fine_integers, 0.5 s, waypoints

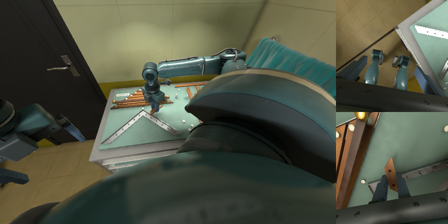R 393 -340 68, 0 0 -100, -100 6 0, 20. L 351 31 237, 0 0 -100, 0 -100 0, 110. Base. Head -51 48. Camera 79 -61 503, 42 -52 -75, -78 -63 0
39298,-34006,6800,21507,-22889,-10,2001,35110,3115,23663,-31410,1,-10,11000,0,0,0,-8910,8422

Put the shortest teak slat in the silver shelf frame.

44219,-29462,6043,13152,-28554,-39,0,35097,3118,23648,-31413,12,-51,11000,4,-7,1,-8906,8421
